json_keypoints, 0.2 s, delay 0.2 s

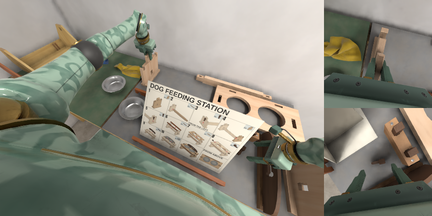R 383 -296 73, 10 26 -96, 95 -32 1, 74. L 667 380 167, 27 0 -96, -2 -100 0, 15. Base. Camera 124 30 574, 48 23 -84, 43 -90 0
{"right": {"points": [370.7, -327.5, 187.8, 338.1, -281.0, 72.1, 427.0, -311.3, 73.0]}, "left": {"points": [634.7, 380.3, 282.7, 666.3, 362.3, 167.0, 666.9, 397.8, 167.1]}, "base": [0.0, 0.0, 0.000]}

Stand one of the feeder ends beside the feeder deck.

{"right": {"points": [370.6, -327.4, 187.8, 338.1, -280.9, 72.1, 427.0, -311.2, 73.1]}, "left": {"points": [635.2, 381.0, 291.1, 667.0, 370.4, 175.4, 667.3, 390.4, 175.4]}}
